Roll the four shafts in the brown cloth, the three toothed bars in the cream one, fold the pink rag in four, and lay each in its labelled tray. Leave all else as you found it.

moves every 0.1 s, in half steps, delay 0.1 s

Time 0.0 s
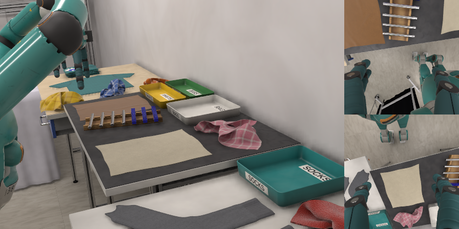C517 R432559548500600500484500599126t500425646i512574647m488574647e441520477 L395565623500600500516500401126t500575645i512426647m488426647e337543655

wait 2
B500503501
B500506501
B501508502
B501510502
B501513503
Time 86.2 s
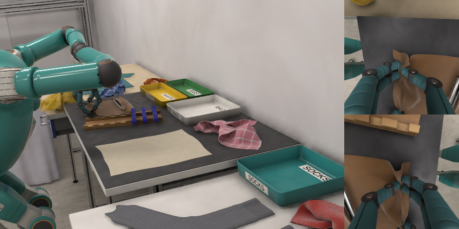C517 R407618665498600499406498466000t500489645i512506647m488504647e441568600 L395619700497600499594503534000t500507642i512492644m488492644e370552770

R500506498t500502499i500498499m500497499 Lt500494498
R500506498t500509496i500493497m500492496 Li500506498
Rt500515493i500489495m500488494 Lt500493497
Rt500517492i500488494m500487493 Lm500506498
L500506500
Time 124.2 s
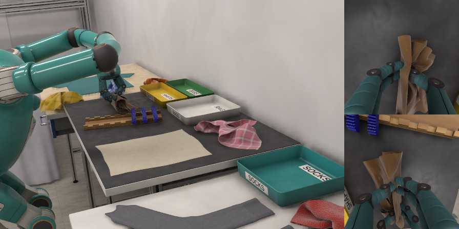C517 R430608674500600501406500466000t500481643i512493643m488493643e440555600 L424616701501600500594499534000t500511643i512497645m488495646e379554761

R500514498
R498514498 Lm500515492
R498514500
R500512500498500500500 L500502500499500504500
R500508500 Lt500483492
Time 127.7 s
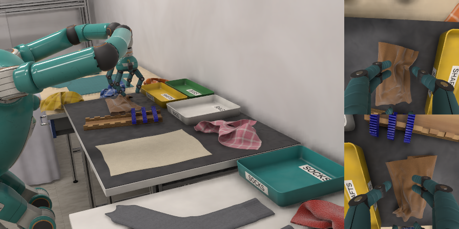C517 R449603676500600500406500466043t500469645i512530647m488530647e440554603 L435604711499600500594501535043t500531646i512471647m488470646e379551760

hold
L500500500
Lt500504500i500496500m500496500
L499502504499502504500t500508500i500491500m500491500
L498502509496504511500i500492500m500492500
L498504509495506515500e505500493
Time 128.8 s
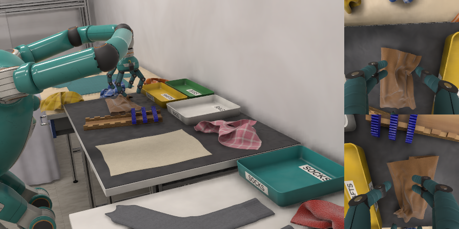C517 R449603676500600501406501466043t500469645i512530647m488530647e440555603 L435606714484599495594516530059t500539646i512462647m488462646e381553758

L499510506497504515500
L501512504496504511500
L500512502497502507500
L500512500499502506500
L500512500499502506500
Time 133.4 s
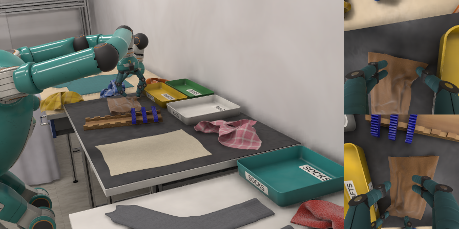C517 R449604676500600501406501466043t500469645i512530647m488530647e440555603 L443616718471595493592530524061t500540645i512462646m488462646e389562747

hold
Rt500504500i500495500m500495500 L500502500t500495500i500507500m500507500
R504504499 L500498500500500498500t500489500i500512500m500512500
R505506497498502502500t500504500i500495500m500495500 L500492500t500488500i500512500m500512500
R507508494t500504500i500495500m500495500 L500488500499498496500t500488500i500510500m500511500
R505508497t500504500 L502490498501498496500t500495500i500505500m500505500
R507510496t500504499i500496499m500496499 L502492500501500496500t500495500i500504500m500504500
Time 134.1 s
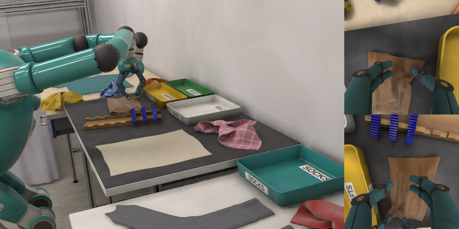C517 R450605676499600500406499467032t500474645i512524647m488524646e440556603 L443615718473596492593528524036t500528645i512474647m488474647e388561748

R507510496500502500500t500501500i500499500m500499500 L502492498501500496500t500495499i500504499m500504499
R507510496498502502500t500504499i500496499m500496499 L502494500501500496500t500499500i500501500m500501500
R505508497t500500501i500499500m500499500 L504498499501500494500t500499500
R504510497t500506499i500495499m500495499 L504500499502500491500t500501500
R505510497500502500500t500499501i500502501m500502501 L504500497502500491500
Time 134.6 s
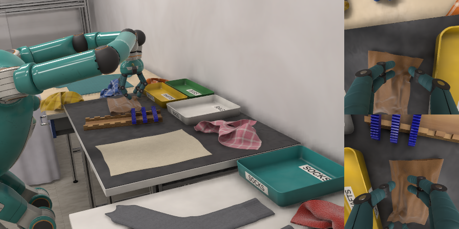C517 R452607675498600499405498467023t500479645i512520646m488520646e440557603 L443613718477597493594524525027t500523645i512478646m488479646e387559750

R505510497 L505500497502500491500
R505510497500502502500 L508502498502500491500
R504512497 L508504498503500493500
R504512497498502502500e500498500 L508504498501500494500
R504510499 L505504497500500492500
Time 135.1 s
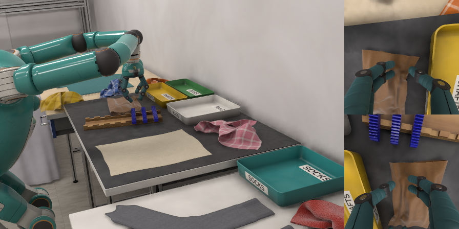C517 R453610674497600499405497469026t500478645i512521647m488521647e440559602 L445613718485599496595516526028t500524645i512478647m488478646e386559752

R502510500 L504504499502500491500
R500512500 L502506500503500493500
R502512500 L502506498501500494500
R502512500 L502506500501500494500
R502512500 L502508500501500496500
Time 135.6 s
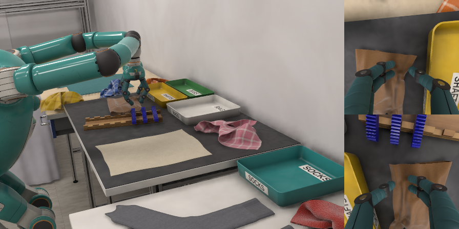C517 R454613674497600499405496469026t500478646i512521647m488521647e440559602 L446615717491600497596509526028t500524645i512478647m488478646e385559753

R502512498 L502510500501500496500
R502512498 L502510500501500496500
R502510500 L502510500
R500508500 L500510500502500498500
R500506500 L500508500
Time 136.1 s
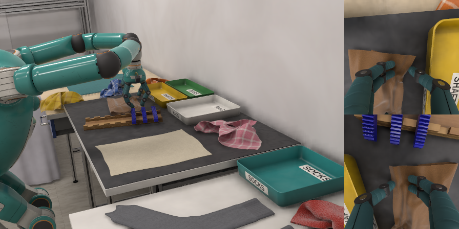C517 R454616673497600499405496469026t500478646i512521647m488521647e441561602 L447617717495600498597505526028t500524645i512478647m488478646e385560755

hold
hold
hold
R500502500 L500502500
R500506500 L500504500
R500508500 L500508500
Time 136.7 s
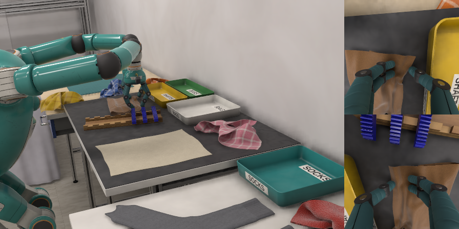C517 R454617673497600499405496469026t500478646i512521647m488521647e441561602 L447618717496600499597504526028t500524645i512478647m488478646e384561755

R500508500 L500508500
R500506500 L498508500
R500508500t500499500 Lt500500501
L500508500t500501501
Lt500497499i500503499m500503499
Rt500498501 Lt500493498i500506498m500506498
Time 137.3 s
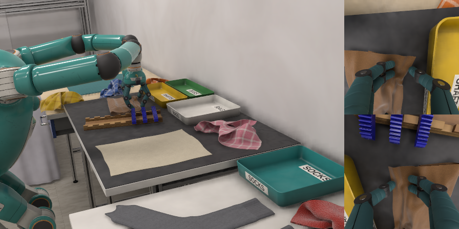C517 R454618673497600499405497470025t500478645i512521647m488521647e441562602 L447619717497600499597503526028t500523645i512478647m488478646e384561755

Lt500492498i500507498m500507498
Lt500495499i500504499m500504499
Lt500499500m500501500
Rt500497501i500500499 Lt500501501i500500501m500500501
Rt500500501i500497500m500497500 Lt500502501
Rt500504501i500495500m500495500 L498506500t500497500i500503500m500503500
Rm500495500 Lt500491498i500508498m500507498
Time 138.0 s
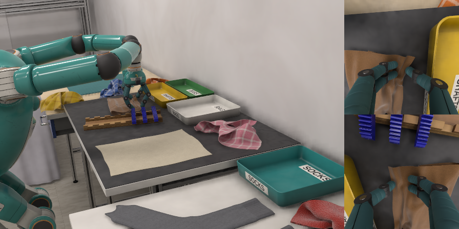C517 R454618673497600499405497470025t500478645i512521646m488521647e441562602 L447619717496600499597504526015t500517643i512484645m488484645e384561755

R498508500t500505500i500495500m500495500 Lt500489496i500509497m500509497
Rt500505500i500495500m500495500 L500508502t500491497i500508498m500508498
Rt500505500i500495500m500495500 Lt500494498i500506499m500506499
Rt500505500i500495500m500495500
Rt500505500i500495500m500495500 L500506502t500496499i500504499m500504499
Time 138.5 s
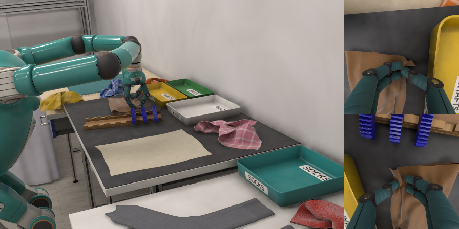C517 R454618674497600499405497470010t500485645i512513647m488513647e441562602 L447620717496600499597504526000t500507641i512493643m488493643e384562755

Rt500504500i500495500m500495500 Lt500495499i500504499m500504499
Rt500504500i500495500m500495500 Li500505499
Rt500504500i500495500m500495500 Lt500494498m500504499
Rt500504500i500495500m500495500 Lm500505499
Rt500504500i500495500m500495500 Li500506499
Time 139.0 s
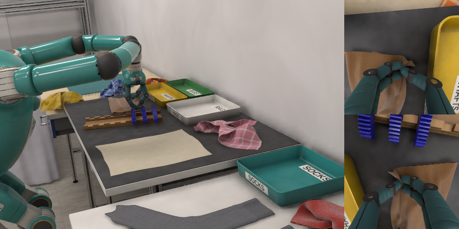C517 R454618674497600499405497469000t500492645i512507647m488506647e441562602 L447620717496600499597504526000t500507642i512494644m488494643e384561755

Rt500500499i500494500m500494500 Lt500493497i500506498
Rt500506497i500495497m500494497 Lm500505498
Rt500513494i500490495m500490495 Li500506498m500506498
Rt500518491i500488493m500488493
Rt500517492
hold
L502508502
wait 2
L500506502
hold
Lt500492497
L502508502
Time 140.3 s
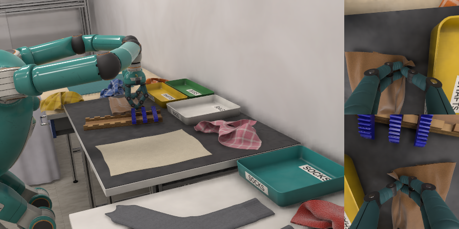C517 R454618674497600499405497469000t500493645i512504647m488504647e441562602 L447620717496600499597504526000t500507642i512494644m488495644e384561755

Li500507498
hold
hold
R502510498 L500508502t500492496m500507497
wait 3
R500500498 L500498500
R500490498498502500500 L500486500
R500476498500504500500 L500472500500498498500
R498464498 L496464501t500491496i500507497
R494460499 L494462499
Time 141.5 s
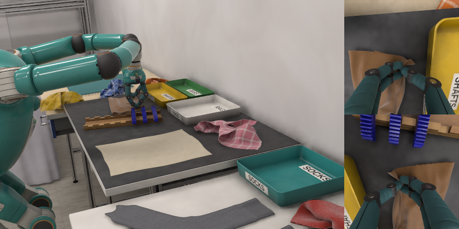C517 R454616673497600499404496471000t500493645i512504647m488504647e441561602 L447617717496600499596504526000t500507643i512494645m488495644e384560755

R491462498 L491462498
R489464496 L489462496i500508497
R487464497 L485462497
R485466495 L483464495
R483468495 L481466496
